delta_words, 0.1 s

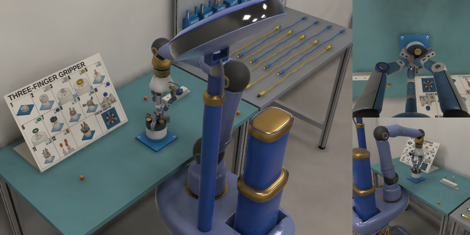R -47 1025 1402, -2 100 -2, -96 -2 -27, 15, tips 0 -15 146, 14 8 147, -14 8 147. Base. Camera 1170, 1 61 80, 100 -1 0

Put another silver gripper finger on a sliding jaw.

R right 0 open 4t500497499i502502499m499501499 B500500500
